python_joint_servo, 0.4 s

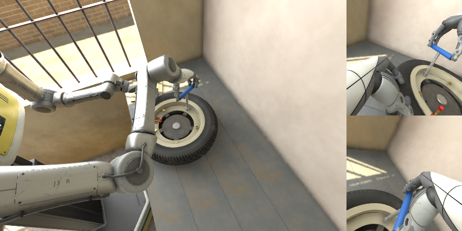R joints 48 12 -52 86 22 -74 41, 687 65 204, 0 0 -100, 91 42 0, 93, tips 9 -6 133, 24 99 136, 6 109 135, -11 102 131. L joints -7 18 -19 111 23 -36 57, 547 166 107, 27 -76 -59, -94 -34 0, 18, tips 16 -27 122, 18 -75 123, 7 -47 80, -11 -44 71. Torso joints 887. Base. Camera 481 -449 768, 15 58 -80, 91 -40 -12
right.servo_j([0.838, 0.209, -0.901, 1.499, 0.380, -1.283, 0.716])
right.gripper.move(0.093)
right.move_thumb(0.009, -0.006, 0.133)
right.move_index(0.024, 0.099, 0.136)
right.move_middle(0.006, 0.109, 0.135)
right.move_ring(-0.011, 0.102, 0.131)
left.servo_j([-0.125, 0.321, -0.333, 1.941, 0.407, -0.634, 1.001])
left.gripper.move(0.018)
left.move_thumb(0.016, -0.027, 0.122)
left.move_index(0.018, -0.075, 0.123)
left.move_middle(0.007, -0.047, 0.080)
left.move_ring(-0.011, -0.044, 0.071)
torso.move(0.887)
base.move(0.000, 0.000, 0.000)

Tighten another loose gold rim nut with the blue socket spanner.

right.servo_j([0.836, 0.210, -0.901, 1.501, 0.380, -1.285, 0.716])
right.gripper.move(0.072)
right.move_thumb(0.009, 0.011, 0.136)
right.move_index(0.024, 0.088, 0.136)
right.move_middle(0.006, 0.097, 0.135)
right.move_ring(-0.011, 0.095, 0.131)
left.servo_j([-0.124, 0.317, -0.337, 1.929, 0.404, -0.624, 0.993])
left.gripper.move(0.021)
left.move_thumb(0.016, -0.023, 0.123)
left.move_ring(-0.011, -0.044, 0.070)
